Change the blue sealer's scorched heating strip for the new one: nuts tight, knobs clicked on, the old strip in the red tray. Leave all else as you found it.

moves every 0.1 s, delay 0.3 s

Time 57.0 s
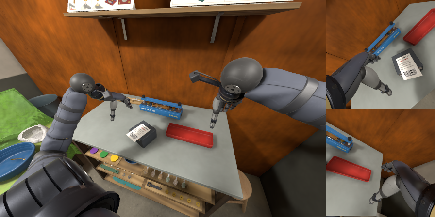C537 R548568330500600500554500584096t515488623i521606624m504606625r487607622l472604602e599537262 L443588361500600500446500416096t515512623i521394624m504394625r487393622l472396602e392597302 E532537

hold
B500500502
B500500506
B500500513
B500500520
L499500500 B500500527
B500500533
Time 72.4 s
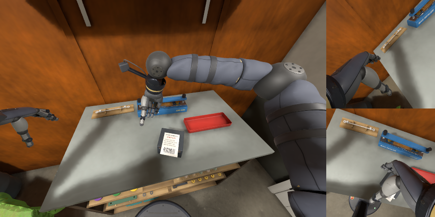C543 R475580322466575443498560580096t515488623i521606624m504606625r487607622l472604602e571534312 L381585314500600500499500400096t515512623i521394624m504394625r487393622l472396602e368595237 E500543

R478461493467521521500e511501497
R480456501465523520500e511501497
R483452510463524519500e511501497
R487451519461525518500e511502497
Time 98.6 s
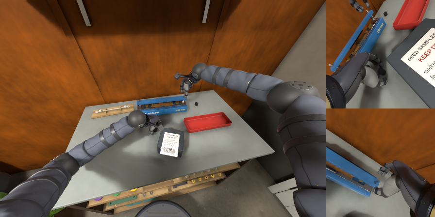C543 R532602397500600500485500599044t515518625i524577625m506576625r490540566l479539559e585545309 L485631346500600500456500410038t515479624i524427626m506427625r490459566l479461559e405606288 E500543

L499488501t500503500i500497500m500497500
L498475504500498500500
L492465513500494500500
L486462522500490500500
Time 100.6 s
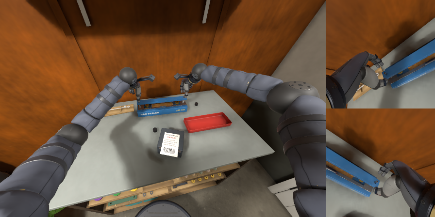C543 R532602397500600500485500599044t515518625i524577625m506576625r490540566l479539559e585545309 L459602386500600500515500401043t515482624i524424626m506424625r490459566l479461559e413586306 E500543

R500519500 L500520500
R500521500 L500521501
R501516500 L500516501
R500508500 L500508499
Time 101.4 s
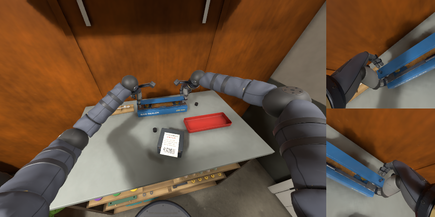C543 R532610397500600500485500599044t515518625i524577625m506576625r490540566l479539559e584550310 L459610386499600500515500401043t515482624i524424626m506424625r490459566l479461559e413590304 E500543

Rt500505500i500496500m500495500 Li500506500
Ri500496500m500496500 Lt500496500i500506500m500505500
Rt500503500i500496500m500496500 Lt500496500i500506500m500505500
Rt500504500i500496500m500496500 Lt500496500i500506500m500505500
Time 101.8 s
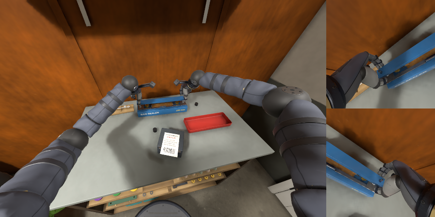C543 R532610397500600500485500599035t515522624i524573625m506572625r490540566l479539559e584550310 L459610386499600500515500401033t515477624i524429626m506428625r490459566l479461559e413590304 E500543

Rt500504500i500496500m500496500 Lt500501500i500501500m500505500
Rt500499500i500496500m500495500 Lt501496499i499504499m500501500
Rt500501500i500501500m500499500 L500500500t501488497i499507498m500504498r500500498l500500498
Rt501509498i500498499m500498499r500501499 Lt502480495i499510497m500507497r500500497
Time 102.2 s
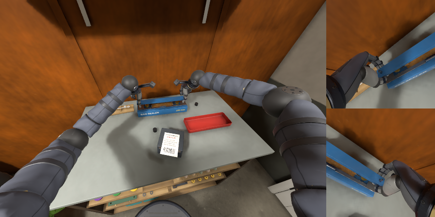C543 R532610397500600500485500599028t515525625i524568625m506567625r490540566l479539559e584550309 L459610386499600500515500401028t515476625i524433626m506433626r490459566l479461559e413590304 E500543

Rt501518496i499494499m500495498r500500497l500500497 Lt502479494i499511497m499508497l501500497
Rt502521494i499491498m500491497 Li498512497m499509497r500500497
Rm499490496r500500497l501500497 L500499500r500500497l501500498
R500496500t502520494i499490497m499489496r500500497l501501498 L500495500r500500497l500500498
R500491500r500500497l501501498e500491499 L500490500r500500497l500500498
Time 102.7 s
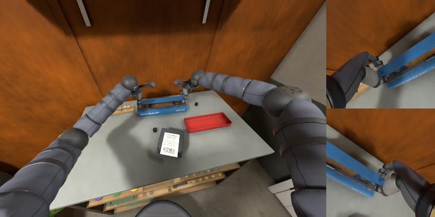C543 R532610397500600500485500599026t515527624i524567625m507567625r490540564l479539558e584550310 L459610386499600500515500401025t515474624i524434626m506434625r490460563l479461557e413590304 E500543

R501484500r500500497l500500498 L500484500
R500480499r500501497l500500498 L500481499r500499497l500499498
R500482499 L500482499
R500486500r500501498l500501498 L500487499
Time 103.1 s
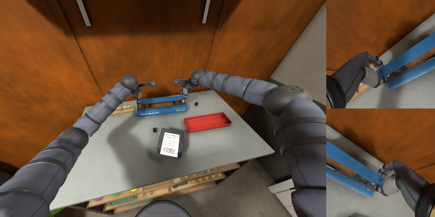C543 R532608397500600500485500599025t515527624i524566625m506567625r490540560l479540555e584547309 L459608386500600500515500401025t515474624i524434626m506434625r490460559l479461554e413588305 E500543

R500492500 L500493500r499499499l500499499
hold
Rr500501499l500501499
Lt501480494r500499499l500499499
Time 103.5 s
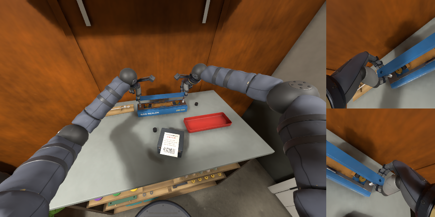C543 R532601397500600500485500599025t515527624i524566625m506567625r490541558l479541552e585544309 L459602386500600500515500401025t515474624i524434626m506434625r490459557l479460552e414586306 E500543

R500498499 L499498498
R499493495r499501499 L498493495
R496489489500501500500 L495489491
R491495478500502500500 L490495482500501500500
R487506468500502500500 L486506474500503500500e475509484
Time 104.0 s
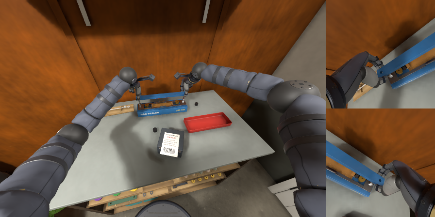C543 R532601397500600500485500599025t515527624i524566625m506567625r490542556l478542551e585544308 L459601385500600500515500401025t515474624i524434626m506434625r490457556l478458551e413585306 E500543

R485516463500503500500 L483517470500503500500
R485523463500503500500 L483523470500503500500
R486529464500503500500e505505498 L485527471499503500500
R487531466 L486530473499503500500
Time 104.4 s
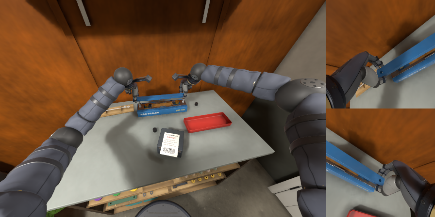C543 R528601387500600500487500599025t515527624i524566625m506567625r490542556l478542551e590542306 L454601377499600501513501401025t514474624i524434626m506434625r490457556l478458551e404589300 E500543

R488532469499502500500 L486533475
R489534472499502500500 L488534478500502500500
R492534480500502500500 L491533484
R495530488e496516503 L494530490
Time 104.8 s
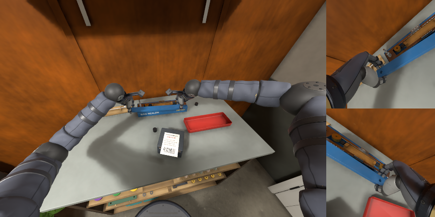C543 R521614371500600500491500600025t515527624i524567625m506567625r490542556l478542551e591546306 L448613365500600500509500400025t514474624i524434626m506434625r490457556l478458551e394597288 E500543

R498522494e496509503 L497522495
R500515498t501515496i499493498m500492497 L499515498t501485496i499509497m500507497
R501507500t500505499i500498499m500497499 L500507500t500495499i500503499m500502499
Rt500499500i500501500m500501500 Lt500501500i500499500m500499500
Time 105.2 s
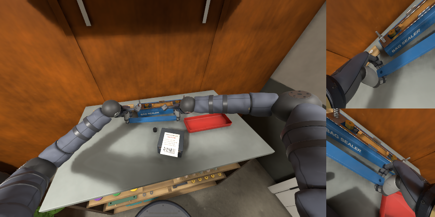C543 R518628364500600500493500600025t515527624i524566625m506567625r490542556l478542551e590553307 L444628359500600500507500400025t514474624i524434626m506434625r490457556l478458551e390601280 E500543

Rt500498500i500502500m500502500 Lt500502500i500498500m500498500
Rt500497500i500503500m500503500 Lt500503500i500497500m500497500
Rt500496500i500504500m500504500 Lt500503500i500496500m500496500
Rt500493500i500507500m500508500r500500503l501498502 Lt500507500i500491500m500492500r500500503l501502502
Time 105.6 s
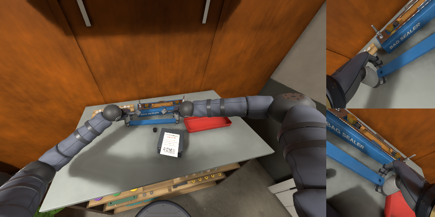C543 R518630364500600500493500600028t515525624i524568625m506568625r490542556l478542551e589554307 L444630359500600501507501400028t514476624i524433626m506433625r490457556l478458551e390602279 E500543

Rm500506500r500499504l501497503 Lt500505500r500501504l500501503
Rt500497500r500498507l500499504 Lr500502507l501502505
Rr500500504l500499503 Lt501501500r500501504l500501503
Rr500500504 Li500500499r500500504l501502503
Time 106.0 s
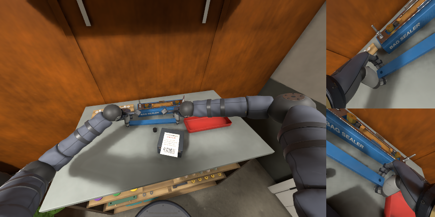C543 R518631364500600500493500600040t515519624i524574625m506574625r490542558l479540552e589554307 L444630359499600500507500400040t514481624i524426626m506426625r490458558l478459552e390602279 E500543

Rl501500502 Lr500500502l501501503
Rr500500502l501500502 Lr500500502
Rr500500502 Lr500500502
Rl500500502 Ll500500501
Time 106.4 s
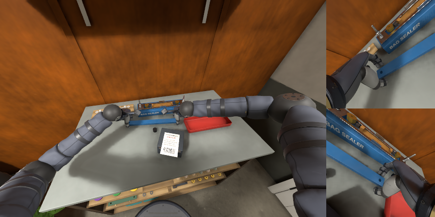C543 R518630364500600500493500600044t515517624i524576625m506576625r490541563l478539556e589554307 L444630359499600500507500400044t515483624i524423625m506424625r490459563l479461557e390602279 E500543

R500498500t500504500i500496500m500496500r500499501l500500502 L500498499r500501501
R500487501t500505500m500495500 L500488499
R502474504500499500500t500505500i500496500m500495500 L501475501t500496500i500503500m500504500
R506463514500497500500t500501500i500500501m500499500 L504463508500501500500t500495500i500504500m500505500
R510458524499494500500t500506499i499498500m500497499r500500499l500500499 L508457515500502500500t500495500i500504500m500505500e509482526
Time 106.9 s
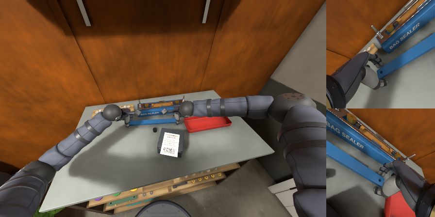C543 R518628364500600500493500600038t515520624i524573625m506573625r490540566l479539559e590553307 L444628359500600500507500400044t515483624i524423625m506424625r490460566l479461559e390601280 E500543

R513459532499493500500t500502500m500498500r501500500l501500500 L513457524500502500500t500496500i500504500m500504500
R515462537500492500500t500506499i499496499m500497499r500500499e500483498 L517460530499503500500t500501500i500499500m501500500
R517466540500491500500t500499500i500499500m500500501r500500501l500500501e497488500 L519464535499503500500t500495499i500502500m500502499r500500499
R518470541501490500500e493493503 L520470537500503500500t500498500m500501500r500499500
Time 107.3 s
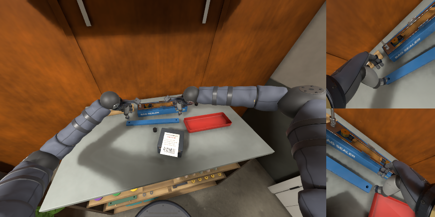C543 R522611373500600499486501599030t515525624i523570625m506569625r490540566l479539559e592545306 L448611365500600501505501400033t515478624i524428625m506430625r490460566l479461559e394594290 E500543

R517480539501491500500 L519481535501503500500t500494499m500503500
R513489534501492500500 L516493530501503500500t501488497i499505499m500506498r500500497l500499498
R509502522500495500500 L510504519501502500500t500499500i500500501m500501500r500501500l500499500
R504510510 L504510508t499505501i500500501m500497501r500500501l500500501
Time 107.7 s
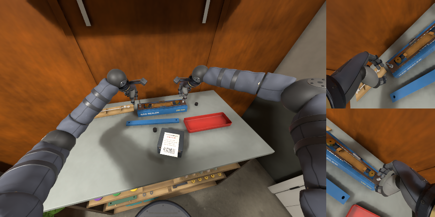C543 R530599391500600500473500596030t515525624i523569625m506569626r490540566l478539560e589542307 L456598380500600499500499400028t515474624i524430625m506431625r490459566l479461559e406585303 E500543

R501508503501499499500 L501509502
R500504501 L501505500
hold
hold
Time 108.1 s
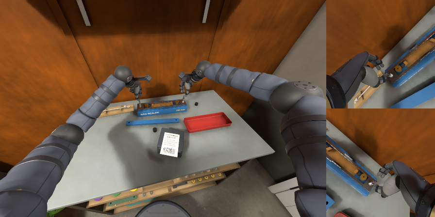C543 R532601397500600500468500595030t515524624i523569625m506569626r490540567l478539560e586545308 L459601385500600500498500400028t515474624i524431626m506431625r490460566l479461559e410585305 E500543

hold
L499500500
hold
hold
R500509500 L500509500
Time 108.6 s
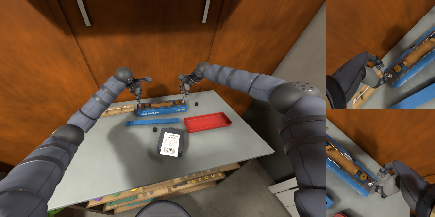C543 R532601397501600500468500595030t515524624i523569625m506569626r490540567l478539560e586545308 L459601386500600500498500400029t515475624i524431626m507431625r490460566l479461560e410585305 E500543

R500519500 L500518500
R500525500 L500524500
R500524500 L500525500
R499520499 L500520499
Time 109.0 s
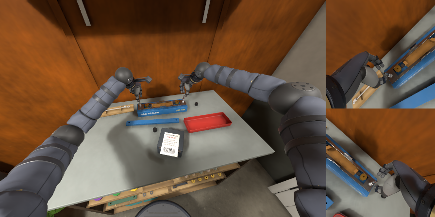C543 R532604397501600500468500595030t515524624i523569625m506569626r490540567l478539560e586547309 L459604386500600500498500400029t515475624i524431626m507431625r490460566l479461560e410587304 E500543

R499513499e498503501 L500513499
R500506500 L500506500
hold
hold
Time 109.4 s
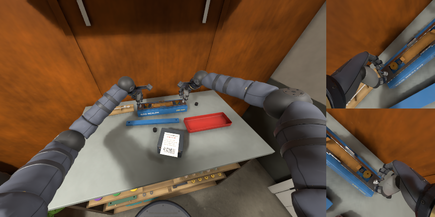C543 R532613397501600500468500595030t515524624i523569625m506569626r490540567l478539560e585551309 L459613386500600500498500400029t515475624i524431626m507431625r490460566l479461560e410591302 E500543

Rt500503500i500497500m500495499 Lt500497500i500505500m500504500
Rt500504500i500496500m500494499 L500499499t500496500i500506500m500505500
Ri500496500m500494499 Li500506500m500505500
Rt500503500i500496500m500495500 Lt500496501i500506500m500505500
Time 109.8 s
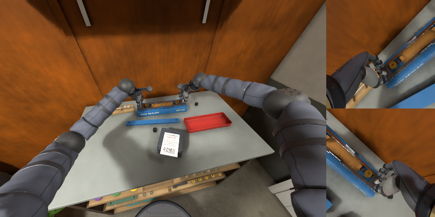C543 R532614397501600500468500595029t515525624i523569625m506568626r490540567l478539560e585551309 L459614386500600500498500400028t515475624i524432626m507431625r490460566l479461560e410591302 E500543

Rt500503500i500496500m500496500 Li500506500m500505500
Ri500496500m500496500 Lt500496500i500506500m500505500
Rt499503500i500496500m500495500 Lt500494500i500507500m500505500
Rt499503500i500496500m500496500 Lt500494500i500504500m500505500
